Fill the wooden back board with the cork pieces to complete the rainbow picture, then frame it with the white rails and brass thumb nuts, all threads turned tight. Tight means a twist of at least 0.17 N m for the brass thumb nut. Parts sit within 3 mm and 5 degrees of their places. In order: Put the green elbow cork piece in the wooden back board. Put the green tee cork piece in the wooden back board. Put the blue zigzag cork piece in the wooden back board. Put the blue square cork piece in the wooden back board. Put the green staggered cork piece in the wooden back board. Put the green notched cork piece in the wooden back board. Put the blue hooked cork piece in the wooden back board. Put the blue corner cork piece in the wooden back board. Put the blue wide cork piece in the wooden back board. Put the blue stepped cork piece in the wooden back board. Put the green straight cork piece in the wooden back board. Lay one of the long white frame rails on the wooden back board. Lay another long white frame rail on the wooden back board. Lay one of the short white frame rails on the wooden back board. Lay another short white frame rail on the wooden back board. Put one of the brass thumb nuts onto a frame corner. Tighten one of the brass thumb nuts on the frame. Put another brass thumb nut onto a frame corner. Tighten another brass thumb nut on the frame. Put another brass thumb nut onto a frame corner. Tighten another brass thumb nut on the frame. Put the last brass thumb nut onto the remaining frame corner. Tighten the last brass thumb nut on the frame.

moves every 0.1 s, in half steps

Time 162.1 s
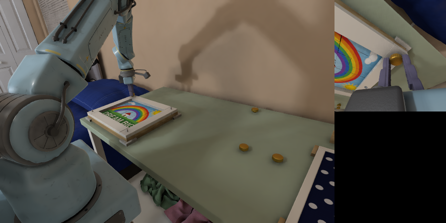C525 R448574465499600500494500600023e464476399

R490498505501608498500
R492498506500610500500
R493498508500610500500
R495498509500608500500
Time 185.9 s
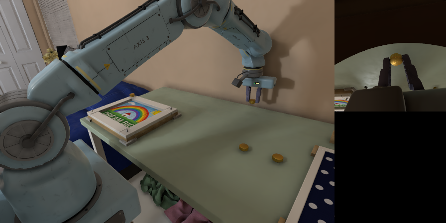C525 R571572417500600501580500439023e511488372

R404458501498432499500
R394476501500422500500
R394488499499418502500
R396496500499416502500
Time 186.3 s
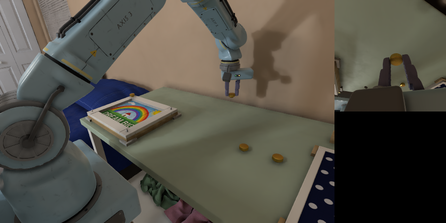C525 R549566417500600500600500493023e501471367

R400500501500418500500
R403500500499418502500
R403500500499416502500
R398500501500416500500
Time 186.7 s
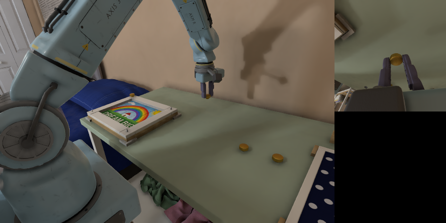C525 R527566417500600500584500554023e494462363

R394500499500420500500
R396500500499426502500
R403502500499436502500
R419510501500454500500
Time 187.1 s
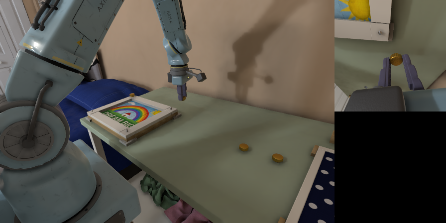C525 R505566417500600500542500591023e488456362

R436516501500468500500
R464522500499482502500
R487524500499490502500
R498518499
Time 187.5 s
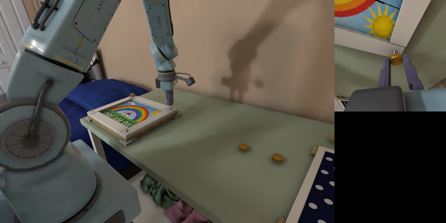C525 R495570417500600500526500596023e486457364

hold
hold
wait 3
R503502499
R501506498502500501500
